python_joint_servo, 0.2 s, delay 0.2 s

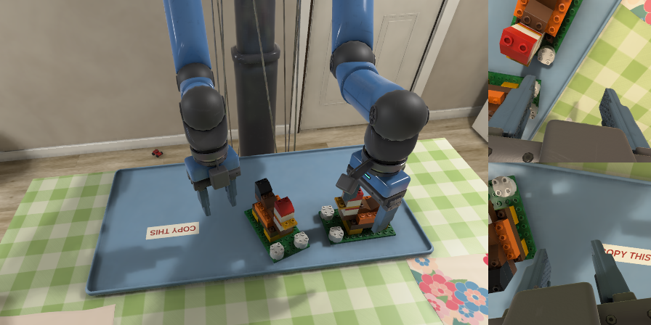R joints -6 20 97 1 -110 -13, 545 -163 148, 12 3 -99, 33 -94 1, 47. L joints -10 36 73 0 -110 119, 612 122 166, 1 0 -100, 94 33 1, 74. Torso joints 829. Base. Camera 975 -134 674, -72 5 -69, 10 99 -4
right.servo_j([-0.103, 0.348, 1.689, 0.016, -1.928, -0.227])
right.gripper.move(0.047)
left.servo_j([-0.168, 0.636, 1.269, 0.001, -1.913, 2.080])
left.gripper.move(0.074)
torso.move(0.829)
base.move(0.000, 0.000, 0.000)

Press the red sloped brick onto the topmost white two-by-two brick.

right.servo_j([0.025, 0.358, 1.537, 0.005, -1.894, -0.353])
right.gripper.move(0.094)
left.servo_j([-0.168, 0.636, 1.268, 0.000, -1.912, 2.080])
